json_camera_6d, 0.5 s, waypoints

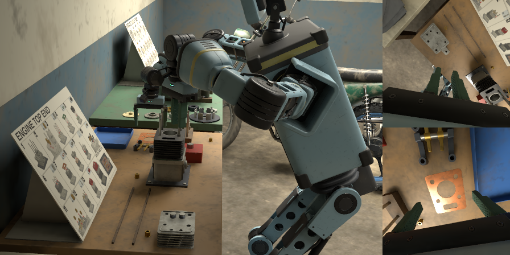R -172 -15 2182, -4 94 33, -100 -5 5, 110. L -35 -17 1434, -4 94 33, -56 -29 78, 24. Base. Camera 760, 3 -95 -32
{"right": {"position": [-0.172, -0.015, 2.182], "rotation": [-0.064, 0.326, -0.943, -0.997, -0.055, 0.049], "gripper": 0.110}, "left": {"position": [-0.035, -0.017, 1.434], "rotation": [-0.830, 0.155, -0.537, -0.557, -0.290, 0.778], "gripper": 0.024}, "base": [0.000, 0.000, 0.000]}

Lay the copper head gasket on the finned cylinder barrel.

{"right": {"position": [-0.176, 0.041, 2.200], "rotation": [-0.070, 0.317, -0.946, -0.997, -0.052, 0.056], "gripper": 0.110}, "left": {"position": [-0.036, -0.017, 1.434], "rotation": [-0.829, 0.153, -0.538, -0.558, -0.289, 0.778], "gripper": 0.024}, "base": [0.000, 0.000, 0.000]}
